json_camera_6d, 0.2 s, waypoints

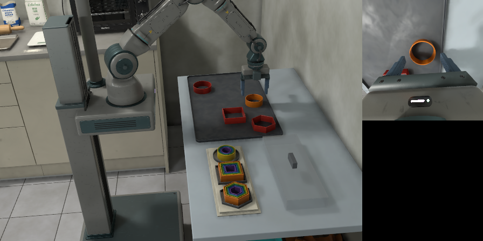R 320 -126 1858, 5 85 52, 100 -7 1, 90. Base. Camera 949, -6 -85 -52
{"arm": {"position": [0.320, -0.126, 1.858], "rotation": [-0.045, -0.519, 0.854, 0.998, -0.069, 0.011], "gripper": 0.090}, "base": [0.000, 0.000, 0.000]}

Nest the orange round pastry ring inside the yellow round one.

{"arm": {"position": [0.321, -0.120, 1.861], "rotation": [-0.046, -0.520, 0.853, 0.997, -0.070, 0.011], "gripper": 0.090}, "base": [0.000, 0.000, 0.000]}
